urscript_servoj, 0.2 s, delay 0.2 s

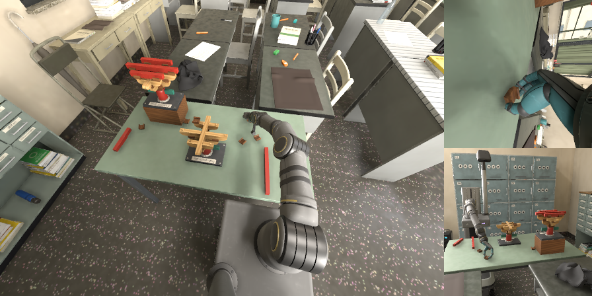R joints 3 84 28 46 -30 7 -55, 728 117 19, 50 -31 -81, 51 86 0, 28, tips 14 20 105, 19 60 105, 4 60 106. Torso joints 585. Base. Head 10 57. Camera 9 171 764, 54 9 -84, 17 -98 0
servoj([0.0595, 1.4586, 0.4885, 0.7977, -0.5239, 0.1207, -0.9582])
rq_move(167)
set_thumb([0.014, 0.020, 0.105])
set_index([0.019, 0.060, 0.105])
set_middle([0.004, 0.060, 0.106])
set_torso([0.585])
set_base([0.000, 0.000, 0.0000])
set_head([0.1749, 0.9937])

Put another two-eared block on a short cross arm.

servoj([0.0476, 1.2105, 0.3728, 1.0817, -0.4764, 0.0541, -0.8469])
rq_move(214)
set_thumb([0.015, 0.030, 0.103])
set_index([0.018, 0.056, 0.104])
set_middle([0.004, 0.057, 0.105])
